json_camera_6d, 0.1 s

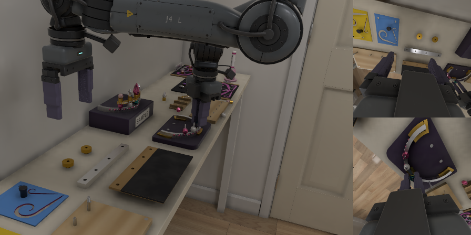R 65 8 970, -9 92 38, -65 -34 68, 14. L -215 -28 690, -8 92 38, 33 -34 88, 94. Base. Camera 1247, 8 -92 -38
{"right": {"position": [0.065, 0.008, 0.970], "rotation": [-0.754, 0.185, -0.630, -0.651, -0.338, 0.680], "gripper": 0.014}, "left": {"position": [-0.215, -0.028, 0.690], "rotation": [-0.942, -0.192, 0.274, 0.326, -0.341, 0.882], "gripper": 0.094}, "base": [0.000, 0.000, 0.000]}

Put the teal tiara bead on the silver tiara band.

{"right": {"position": [0.064, 0.012, 0.972], "rotation": [-0.754, 0.184, -0.630, -0.651, -0.339, 0.680], "gripper": 0.000}, "left": {"position": [-0.215, -0.028, 0.690], "rotation": [-0.942, -0.193, 0.274, 0.326, -0.341, 0.882], "gripper": 0.094}, "base": [0.000, 0.000, 0.000]}
